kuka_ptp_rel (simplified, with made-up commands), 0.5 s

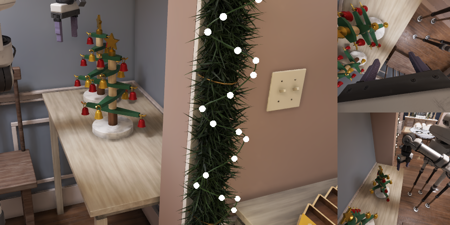R joints -81 110 61 112 59 107 29, 598 120 432, 0 -1 -100, -95 -32 0, 80. Torso joints 672. Base. Camera -274 -1118 800, 70 59 -41, 66 -75 4

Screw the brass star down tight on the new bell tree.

END
